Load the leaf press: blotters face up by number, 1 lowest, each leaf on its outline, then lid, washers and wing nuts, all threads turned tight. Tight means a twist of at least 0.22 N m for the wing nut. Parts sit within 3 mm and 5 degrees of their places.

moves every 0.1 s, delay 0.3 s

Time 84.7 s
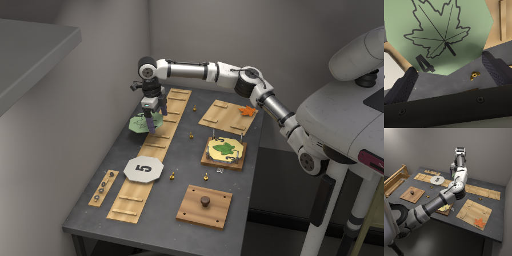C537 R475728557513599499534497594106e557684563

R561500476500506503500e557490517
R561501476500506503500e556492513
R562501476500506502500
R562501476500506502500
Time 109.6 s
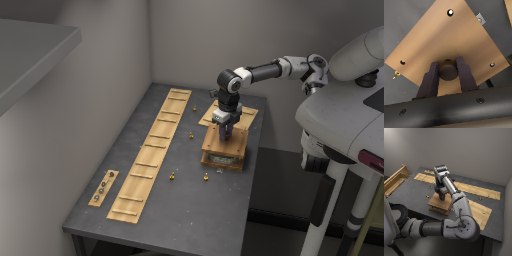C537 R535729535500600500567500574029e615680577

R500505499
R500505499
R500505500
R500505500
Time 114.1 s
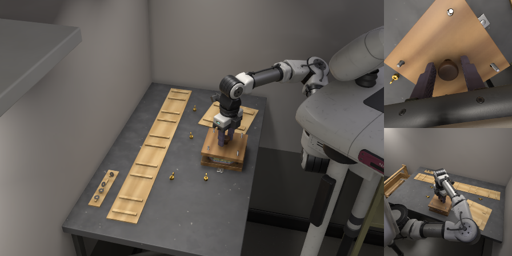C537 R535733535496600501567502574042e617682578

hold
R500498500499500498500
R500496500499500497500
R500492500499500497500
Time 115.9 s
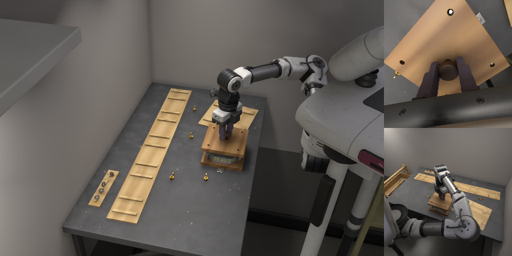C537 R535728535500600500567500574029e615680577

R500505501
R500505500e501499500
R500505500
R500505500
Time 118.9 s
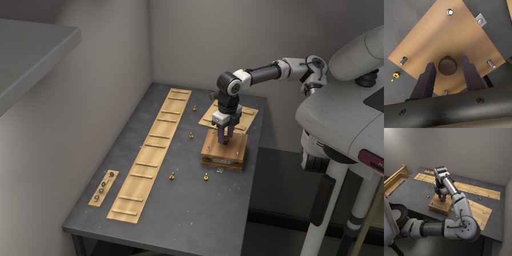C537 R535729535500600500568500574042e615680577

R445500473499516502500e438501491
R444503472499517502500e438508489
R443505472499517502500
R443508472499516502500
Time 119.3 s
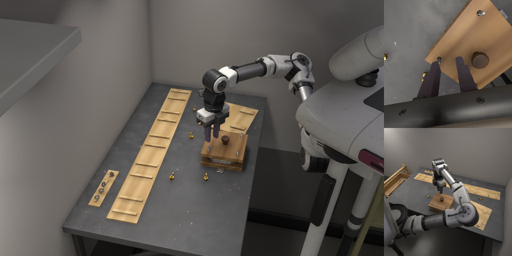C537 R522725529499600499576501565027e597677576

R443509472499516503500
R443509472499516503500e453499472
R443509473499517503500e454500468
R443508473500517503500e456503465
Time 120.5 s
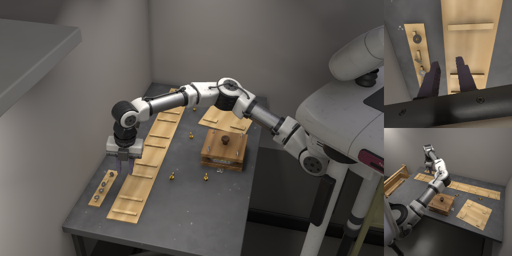C537 R450734494491600500600509497027e532684535

R487502496
hold
hold
hold
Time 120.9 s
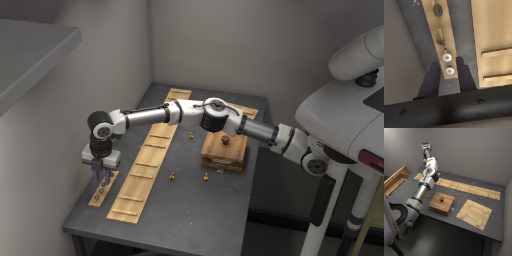C537 R432737485489599502597511479027e522689514

R500511501
R501521501
R501525502
R500520501
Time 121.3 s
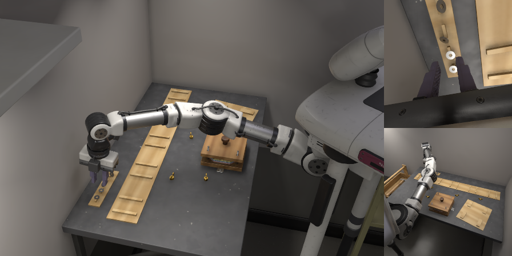C537 R430737485488599503597512478027e522689513

R500512500
hold
hold
R500499500500500500488
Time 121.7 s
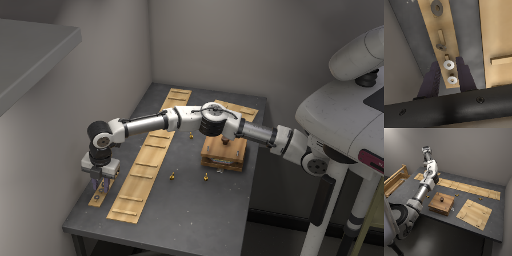C537 R430746485488599503597512478027e522694516

hold
hold
hold
hold
R500500500500500500496
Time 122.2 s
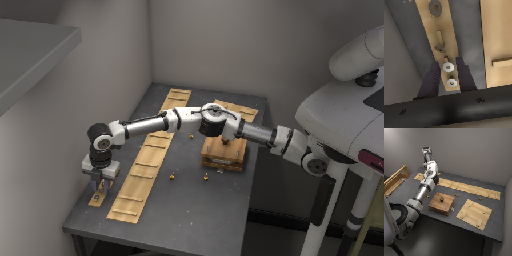C537 R430747485488599503597512478027e522694516

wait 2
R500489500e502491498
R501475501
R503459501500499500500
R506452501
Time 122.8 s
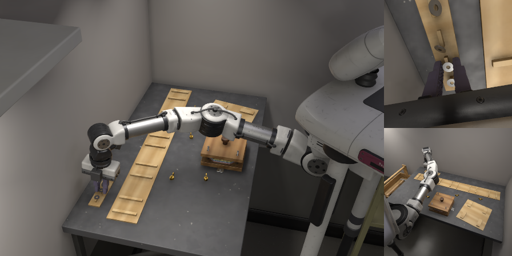C537 R430747485488599503597512478017e522694516

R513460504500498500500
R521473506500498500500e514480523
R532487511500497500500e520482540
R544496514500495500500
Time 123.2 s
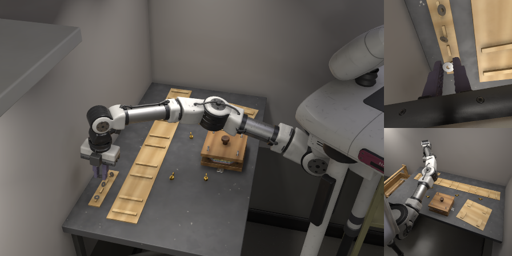C537 R432732486488599503597512479017e523687514

R555501517500494499500e532497560
R561501519500493499500
R563500519500493499500
R564500519500493499500
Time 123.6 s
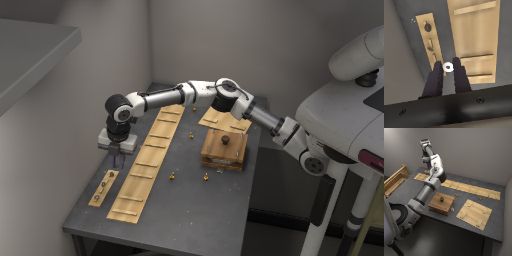C537 R448724491487599502598513485017e532679530

R564501519500493499500e546496542
R563501520499493499500e549497538
R563500519500493499500e550500534
R563500519500493499500e551504531
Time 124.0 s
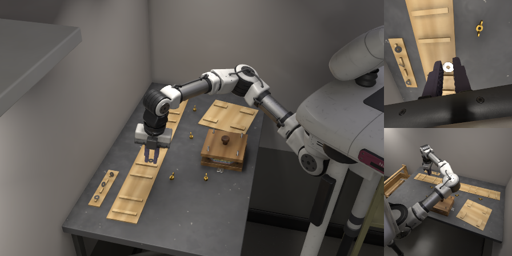C537 R475724499487599501599513495017e549678553

R563501519500493499500e553506528
R564501520500493499500e555510525
R564500520500493499500e557514522
R563500519499493499500e562514518
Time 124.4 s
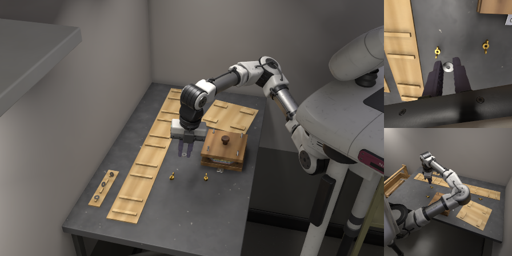C537 R502724507487599500599513505017e571678568

R559501518499494499500e563510511
R554501517500494499500e559513507
R541500512500495499500
R526500508500497499500
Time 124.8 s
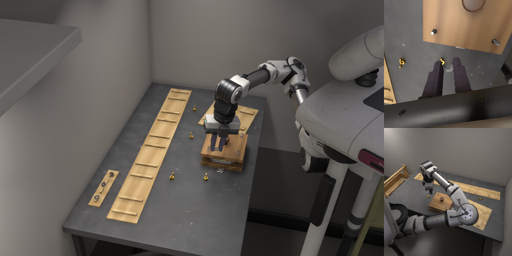C537 R529725515487599498598513515017e596683578

R513500504
R505500502
hold
hold
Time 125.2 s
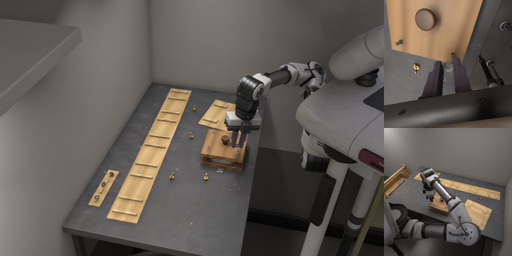C537 R544725519488599498597512521017e616688580

hold
R501506500
R501512501
R500513501
R500511501
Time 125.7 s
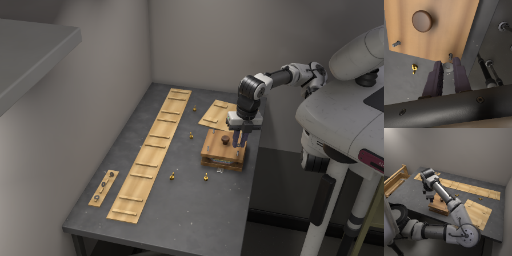C537 R545725520488599498597512521017e617689580

R500509500
R500508500
R500507500
R500507500
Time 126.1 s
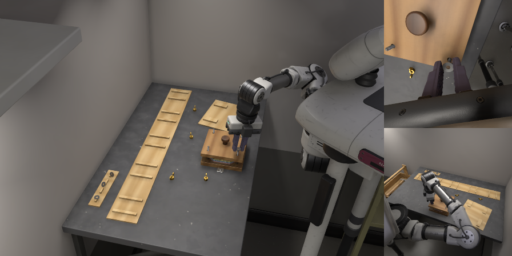C537 R545730520488599498597512521017e618691580

R500505500
R500503500500500500510
R500501500500500500509
hold
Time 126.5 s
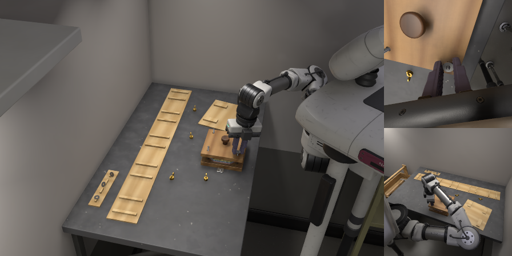C537 R545733520488599498597512521017e618693581

hold
hold
hold
hold
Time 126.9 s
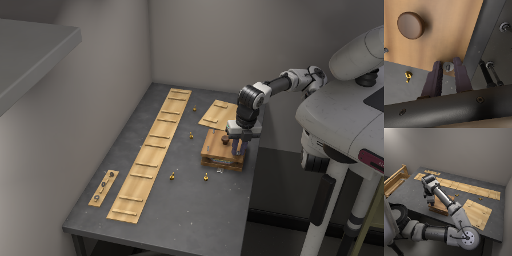C537 R545734520488599498597512521026e618693581

hold
R500493500
R498486499
R489484496500501500500
R476486491500502500500
R459494485500504500500
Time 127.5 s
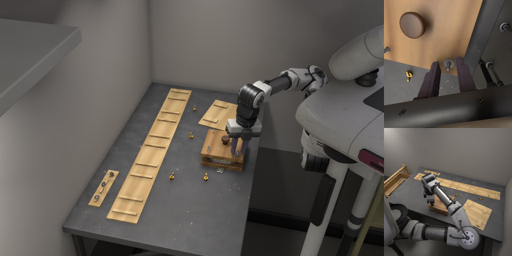C537 R545732520488599498597512521026e618693581

R446501480500506500500
R439505477500507500500
R437505477500507501500
R436505477500507501500
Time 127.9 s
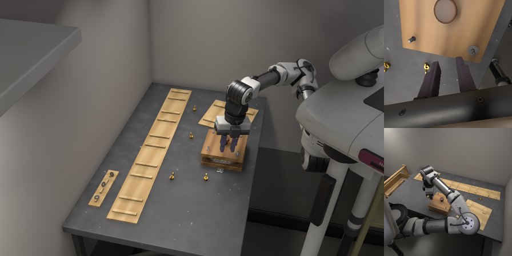C537 R532727515488599498598512516026e606686580

R436506477499507501500e436509478
R436506477500506501500e439513475
R437507477500506501500e445506469
R437506476500507501500
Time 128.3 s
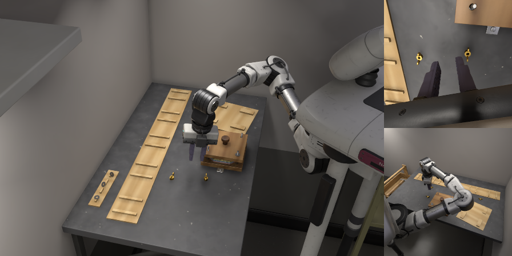C537 R505730505489599500599511506026e578679572

R436506476500507501500
R436506477500507501500
R436506477500507501500e458507454
R437506477500507501500e460508449
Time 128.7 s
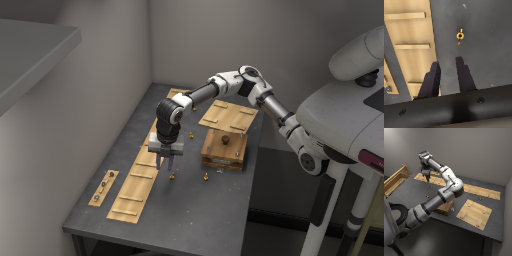C537 R478732495489599501599511496026e553682559

R438507477500506501500e463510444
R443507479499506501500e468511443
R448506482500506501500e473512439
R458505486500504501500e479511443
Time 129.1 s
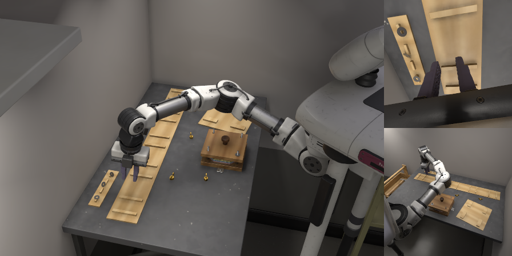C537 R451735486489599502598511486026e534686539

R469505489500503501500
R482503495
hold
hold
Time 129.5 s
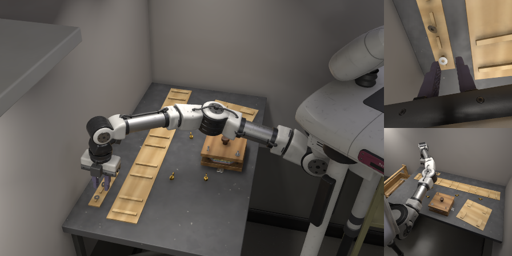C537 R431737478489599502597511479026e522691513

hold
hold
R499511500
R499521500
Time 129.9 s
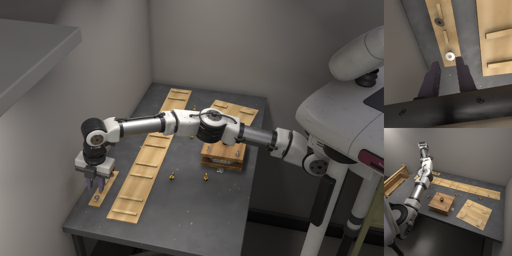C537 R428737478488599503597512478026e520692506

R499525500
R500520500
R500512500
hold
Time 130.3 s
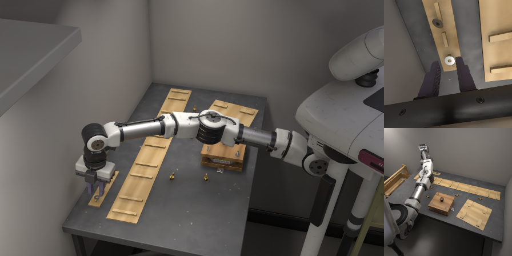C537 R428742477488599503597512478026e520694507

hold
R500500500500500500488
hold
hold
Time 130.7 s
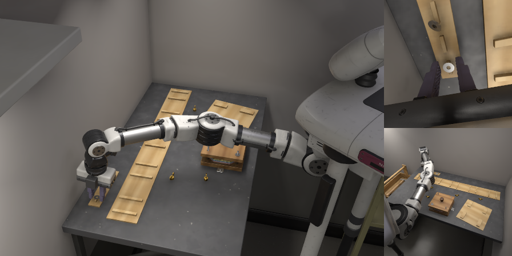C537 R428747477488599503597512478026e519697508

hold
hold
hold
R501488500500500500496
